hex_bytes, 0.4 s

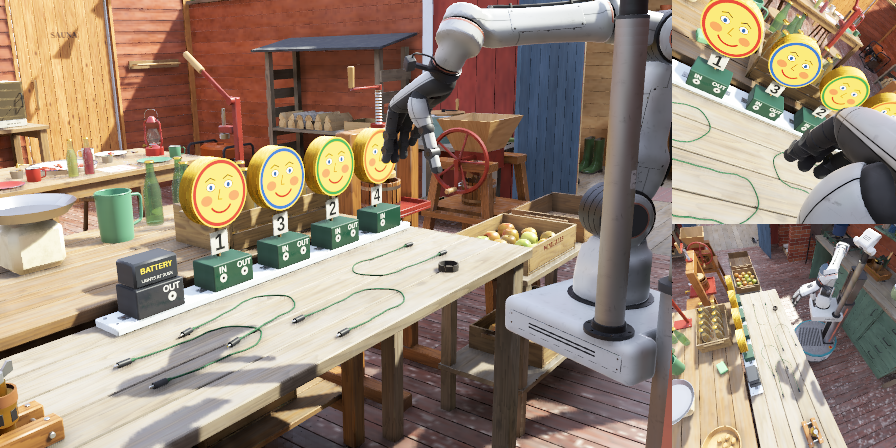R 151 238 1410, 0 100 0, -51 0 86, 136, tips 21 -15 175, 30 148 177, 6 149 178, -18 150 173, -40 147 146. Base. Camera 609, -1 26 97, 100 3 0

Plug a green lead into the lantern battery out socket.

7FD8047FA8008008001388008008007C58008008065BD76D8066267D380D726846800800800
